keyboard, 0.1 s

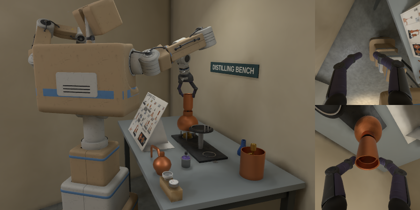R 183 243 1443, 18 94 29, -85 0 52, 51, tips 0 -34 146, 0 34 146. L -476 173 1580, 0 100 0, 97 0 -25, 26, tips 0 22 146, 0 -21 147. Base. Camera 525, 0 21 98, 100 1 0

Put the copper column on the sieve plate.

R> f3 x15 L> x1
